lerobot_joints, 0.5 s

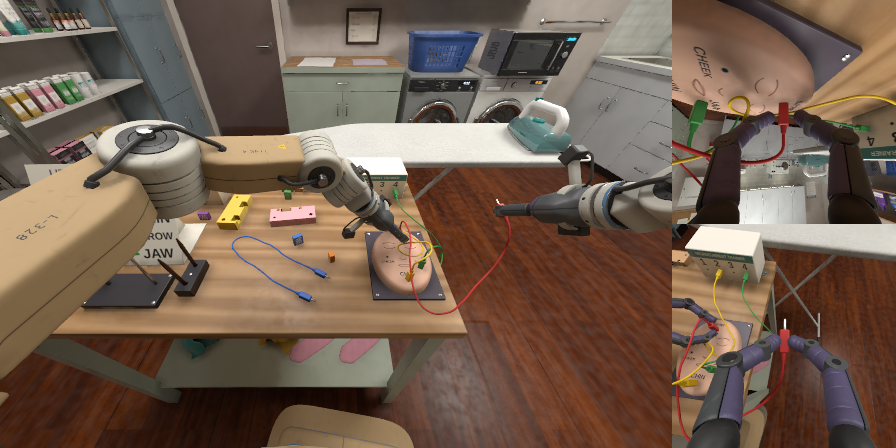R joints 126 56 -111 126 -56 -21 -128, 504 -270 170, 72 19 -66, 25 -97 0, 6, tips 0 -11 146, 0 11 146. L joints 98 1 -103 68 -39 2 15, 534 -84 53, 33 -56 -76, 85 53 -3, 21, tips 0 19 147, 0 -18 146. Torso joints 407. Base. Camera 113 10 460, 72 11 -69, 14 -99 0
{"right_j1.pos": 126.2, "right_j2.pos": 56.0, "right_j3.pos": -110.7, "right_j4.pos": 125.8, "right_j5.pos": -56.3, "right_j6.pos": -20.6, "right_j7.pos": -127.6, "right_grip.pos": 5, "right_thumb_x.pos": 0.0, "right_thumb_y.pos": -11.2, "right_thumb_z.pos": 145.8, "right_index_x.pos": 0.0, "right_index_y.pos": 11.5, "right_index_z.pos": 146.0, "left_j1.pos": 97.9, "left_j2.pos": 0.6, "left_j3.pos": -103.3, "left_j4.pos": 67.9, "left_j5.pos": -39.2, "left_j6.pos": 2.1, "left_j7.pos": 14.7, "left_grip.pos": 17, "left_thumb_x.pos": 0.0, "left_thumb_y.pos": 19.4, "left_thumb_z.pos": 146.5, "left_index_x.pos": 0.0, "left_index_y.pos": -18.3, "left_index_z.pos": 146.5, "t1.pos": 406.8, "forward.pos": 0.0, "left.pos": 0.0, "turn_left.pos": 0.0}

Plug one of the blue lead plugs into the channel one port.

{"right_j1.pos": 126.2, "right_j2.pos": 55.9, "right_j3.pos": -110.7, "right_j4.pos": 125.8, "right_j5.pos": -56.4, "right_j6.pos": -20.6, "right_j7.pos": -127.6, "right_grip.pos": 0, "right_thumb_x.pos": 0.0, "right_thumb_y.pos": 2.6, "right_thumb_z.pos": 139.5, "right_index_x.pos": 0.0, "right_index_y.pos": -7.5, "right_index_z.pos": 137.0, "left_j1.pos": 106.2, "left_j2.pos": 11.1, "left_j3.pos": -97.2, "left_j4.pos": 82.8, "left_j5.pos": -47.4, "left_j6.pos": 2.0, "left_j7.pos": 20.8, "left_grip.pos": 22, "left_thumb_x.pos": 0.0, "left_thumb_y.pos": 22.2, "left_thumb_z.pos": 146.2, "left_index_x.pos": 0.0, "left_index_y.pos": -22.0, "left_index_z.pos": 146.6, "t1.pos": 406.8, "forward.pos": 0.0, "left.pos": -0.1, "turn_left.pos": 0.0}
